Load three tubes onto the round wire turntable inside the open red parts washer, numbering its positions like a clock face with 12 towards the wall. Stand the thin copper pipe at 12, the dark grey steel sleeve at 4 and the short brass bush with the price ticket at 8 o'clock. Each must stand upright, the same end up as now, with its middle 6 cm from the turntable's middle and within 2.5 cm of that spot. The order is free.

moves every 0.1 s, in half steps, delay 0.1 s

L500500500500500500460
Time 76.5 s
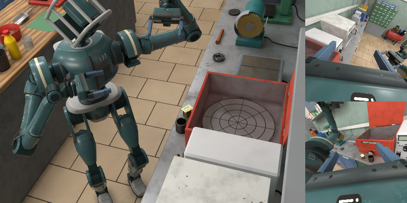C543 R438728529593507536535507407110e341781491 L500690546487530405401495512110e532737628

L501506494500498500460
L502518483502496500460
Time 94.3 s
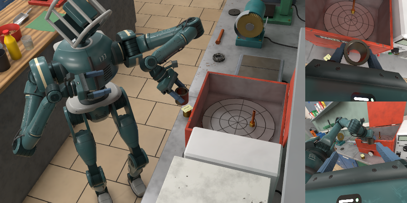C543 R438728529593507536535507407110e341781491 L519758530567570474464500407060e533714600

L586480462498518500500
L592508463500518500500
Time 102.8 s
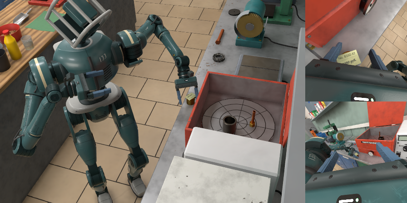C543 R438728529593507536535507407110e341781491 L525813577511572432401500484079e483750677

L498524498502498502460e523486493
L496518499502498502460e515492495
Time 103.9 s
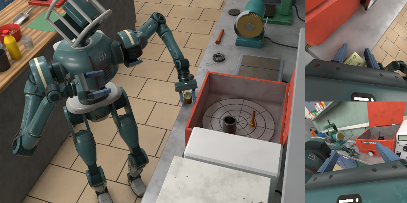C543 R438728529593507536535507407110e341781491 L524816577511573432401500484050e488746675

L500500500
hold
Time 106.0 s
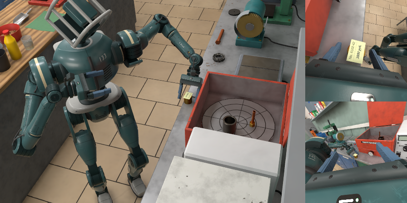C543 R438728529593507536535507407110e341781491 L522815586473571435408500539082e492748673

hold
L500500500500500500460
L500500500500500500460
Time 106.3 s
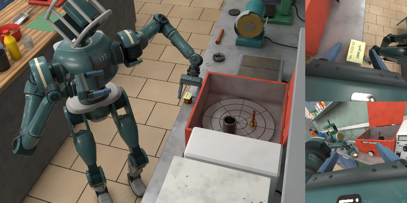C543 R438728529593507536535507407110e341781491 L522815586473571435408500539082e491748673

L500500500500500500460
L500500500500500500460
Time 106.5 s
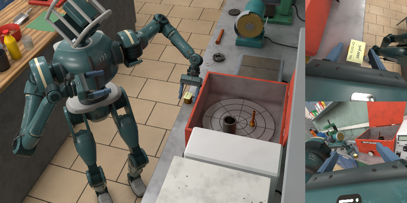C543 R438728529593507536535507407110e341781491 L522815586473571435408500539069e491748673

hold
hold
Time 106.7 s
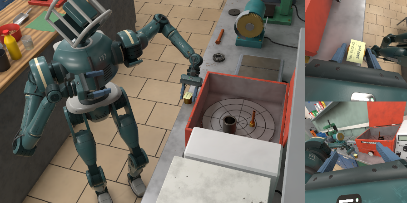C543 R438728529593507536535507407110e341781491 L522815586473571435408500539051e491748673

hold
hold
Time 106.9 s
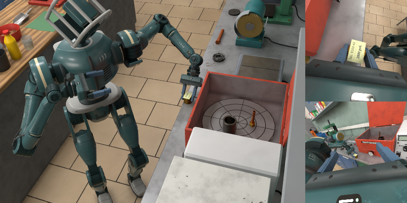C543 R438728529593507536535507407110e341781491 L522815586473571435408500539044e491748673

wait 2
L500490500500498500500
L500474498
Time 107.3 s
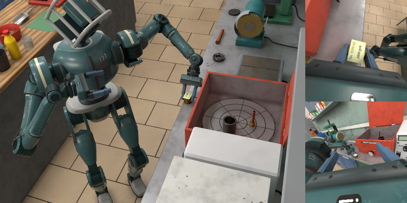C543 R438728529593507536535507407110e341781491 L522815586473571435408500539044e491748673

L501454496500494500500
L501438494500490500500
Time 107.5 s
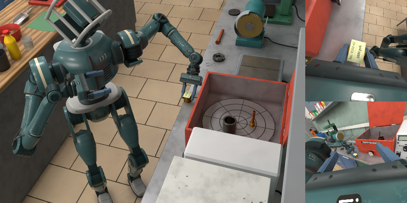C543 R438728529593507536535507407110e341781491 L522812586474571435407500538044e491747674

L501418487500488500500e478482511
L502404481498486502500
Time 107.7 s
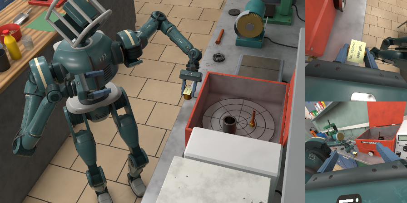C543 R438728529593507536535507407110e341781491 L522804585477571434406500533044e489744675

L505396476498484502500
L507396474498482500500
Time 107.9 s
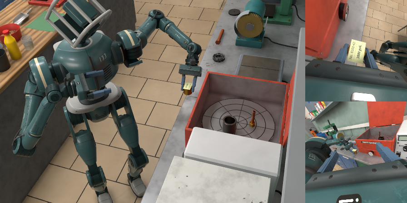C543 R438728529593507536535507407110e341781491 L523794583480571432404499528044e487742676

L510396471500480500500
L513396466500478500500e509474496
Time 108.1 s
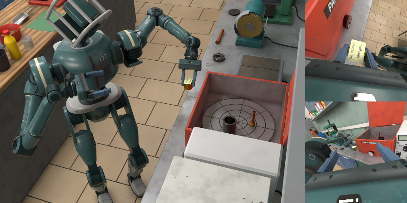C543 R438728529593507536535507407110e341781491 L524783580485571431402500522044e486739676

L520400461498478500500e524480489
L529404457498478500500
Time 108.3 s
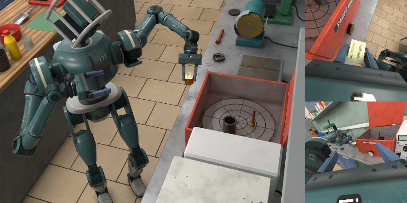C543 R438728529593507536535507407110e341781491 L525772576490571431401500514044e487735676

L540414450498474500500
L551428442498472500500
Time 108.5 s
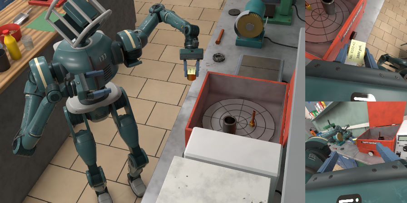C543 R438728529593507536535507407110e341781491 L529762571496571430400500505044e491733674

L564454437498470500500
L575480434500470500500
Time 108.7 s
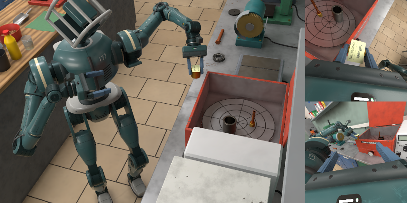C543 R438728529593507536535507407110e341781491 L534756565503571430400500495044e497729671

L582506435500472500500e570488446
L582526437500472500500e567498442
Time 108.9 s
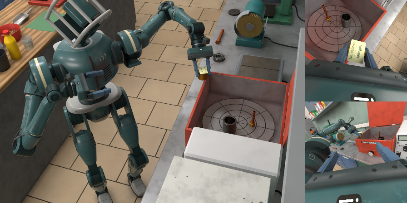C543 R438728529593507536535507407110e341781491 L542755558510571431401499485044e504725665

L581542441500474498500e560508446
L580554443500476498500
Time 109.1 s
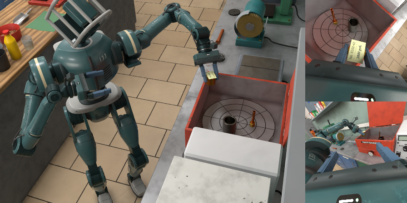C543 R438728529593507536535507407110e341781491 L551758551517571432403499475044e512725659

L575564449500478498500
L570570454500480500500
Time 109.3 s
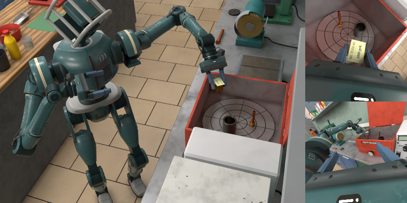C543 R438728529593507536535507407110e341780492 L559764545522571433405499468044e518727653

L563572461500482500500
L552570468500484498500
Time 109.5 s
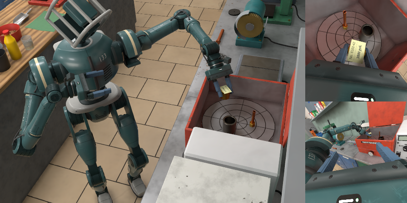C543 R438728529593507536535507407110e341781492 L566771540527571435408499461044e523729647

L538566477502488498500
L526556486502490498500
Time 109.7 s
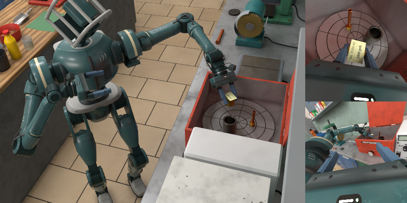C543 R438728529593507536535507407110e341781492 L571778537530571436410499456044e526732642

L515544495
L506530499500496500500
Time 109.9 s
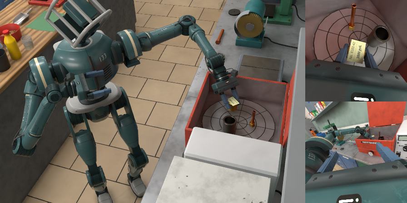C543 R438728529593507536535507407110e341781492 L573784535533571437411500454044e528734639

L502516502
hold
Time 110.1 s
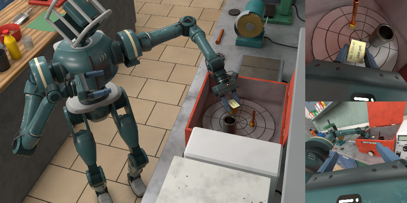C543 R438728529593507536535507407110e341781492 L574787535533571437412499453044e528734638

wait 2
L500500500
L500504500
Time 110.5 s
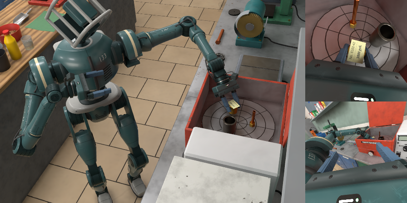C543 R438728529593507536535507407110e341781492 L574787535533571438412499453044e528734638

L500510500
L500512500
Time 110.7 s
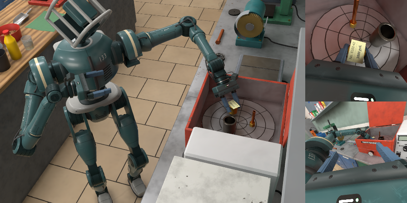C543 R438728529593507536535507407110e341781492 L574788535533571438412499453044e528735638

L500510500
L500506500
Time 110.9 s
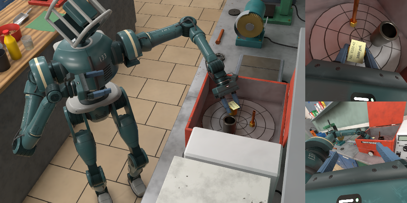C543 R438728529593507536535507407110e341781492 L574789535533571438412499453044e529735638

L500506500
L500506500
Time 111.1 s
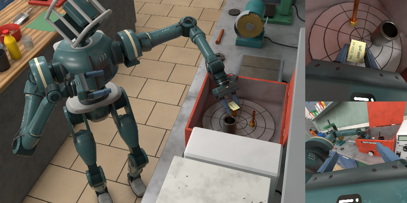C543 R438728529593507536535507407110e341781492 L574790535533571438412499453044e529735638

L498506500
L498506500
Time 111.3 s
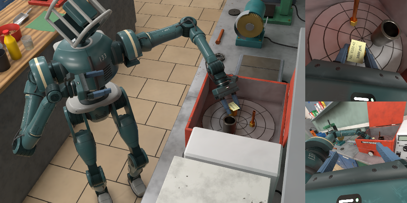C543 R438728529593507536535507407110e341781492 L574790535533571437412500453044e529735637

L500500500
hold
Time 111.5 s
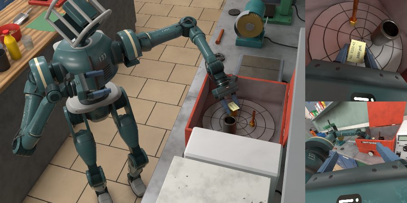C543 R438728529593507536535507407110e341781492 L574790535533570437412500453044e529735637

hold
hold
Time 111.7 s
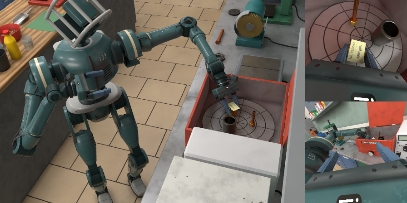C543 R438728529593507536535507407110e341781492 L574790535533571438412500453044e529735637

hold
hold
L498500500500500500528
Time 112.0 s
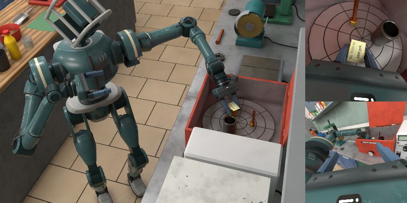C543 R438728529593507536535507407110e341781492 L574790535533571438412500453044e529735637

hold
hold
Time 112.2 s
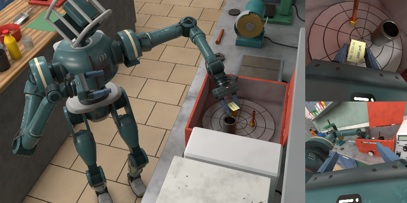C543 R438728529593507536535507407110e341781492 L574790535533571438412500453052e529735637

hold
hold
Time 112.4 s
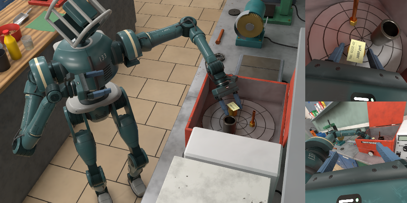C543 R438728529593507536535507407110e341781492 L574790535533571438412500453070e529735637

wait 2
L499490504
L496476509
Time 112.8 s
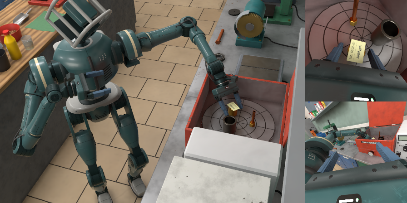C543 R438728529593507536535507407110e341781492 L574790535533571438412500453072e529735637

L491458514
L484444520500500498500
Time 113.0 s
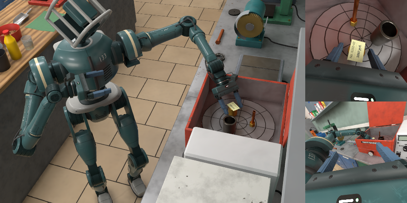C543 R438728529593507536535507407110e341781492 L573788536533571438412500453072e528734639

L475428524495500497500
L467414526493500497500
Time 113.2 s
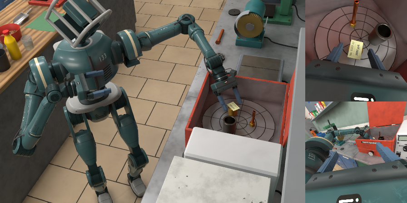C543 R438728529593507536535507407110e341781492 L572783538534570438412500453072e526732641

L454412523491500496500
L440416517488500492503
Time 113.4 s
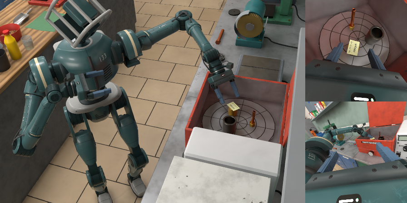C543 R438728529593507536535507407110e341781492 L568774541535568436412500452072e523729646

L433424513486502493500
L430430509486502493500e464486539
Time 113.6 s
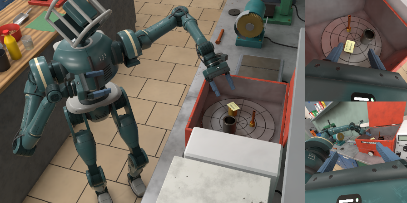C543 R438728529593507536535507407110e341781492 L562765543536565433412500452075e519725651

L436442508491500496500e472496531
L446452506493500497500
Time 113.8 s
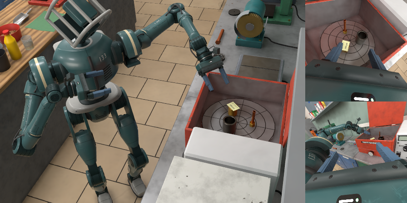C543 R438728529593507536535507407110e341781492 L555757544538560430412500453075e515724655

L460466503
L470476503
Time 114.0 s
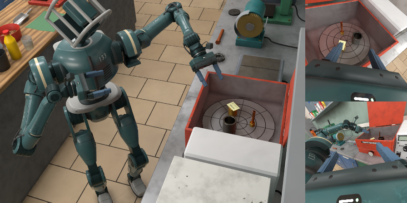C543 R438728529593507536535507407110e341781492 L549752545539558428412500453075e513723658

L484488500
L494496499500500498500
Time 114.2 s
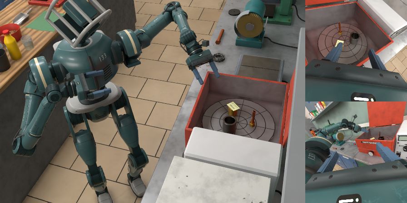C543 R438728529593507536535507407110e341781492 L546749545538558428412500453075e512723658

hold
hold
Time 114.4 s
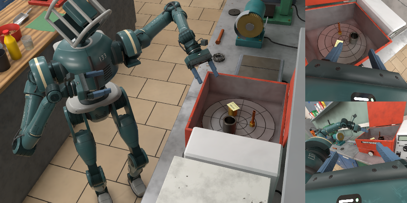C543 R438728529593507536535507407110e341781492 L545749545539557428412500453075e512723658

hold
hold
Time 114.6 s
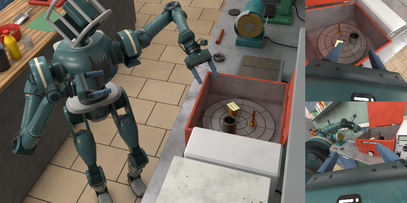C543 R438728529593507536535507407110e341781492 L545749545539557428412501453075e512723658

hold
hold
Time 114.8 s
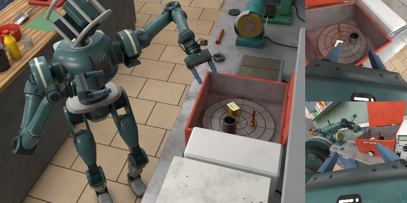C543 R438728529593507536535507407110e341781492 L545749545539557428412501453075e512723658

hold
hold
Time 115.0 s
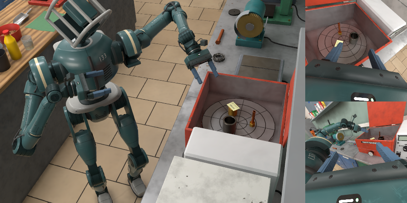C543 R438728529593507536535507407110e341781492 L545749545539557428412501453075e512723658

hold
hold
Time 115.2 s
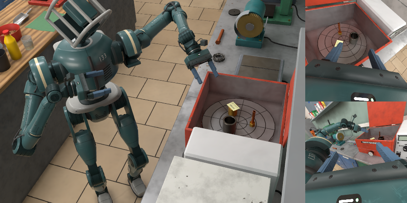C543 R438728529593507536535507407110e341781492 L545749545539557428412501453075e512723658

done
